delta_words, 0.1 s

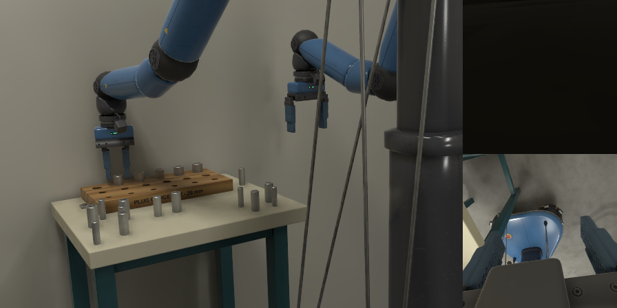R 200 218 1480, 0 100 0, 90 0 44, 94. L -308 297 1352, 0 100 0, 97 0 23, 36. Base. Camera 358, -1 19 98, 100 5 0

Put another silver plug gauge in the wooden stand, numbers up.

R right 0 L up 18 near 16 B500500500
